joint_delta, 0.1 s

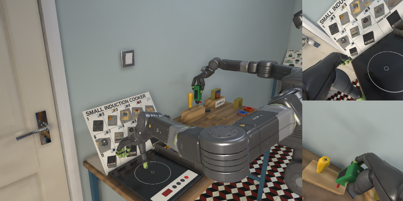R joints 92 33 -88 46 80 -55 17, 715 -321 193, 0 3 -100, 100 -2 0, 36, tips 15 20 124, 24 71 125, 7 71 125, -10 43 56, -22 42 51. L joints 54 88 -60 104 72 -47 23, 454 470 134, 0 0 -100, -100 -1 0, 96, tips 15 12 123, 21 -106 124, 4 -106 125, -13 -107 122, -28 -104 102. Torso joints 286. Base. Camera -135 940 627, 69 -65 -32, -69 -72 -2

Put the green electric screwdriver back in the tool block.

R496500501500499503500485t505535488i498484496m498482493r500499500l501500500 L500500500500500501500500
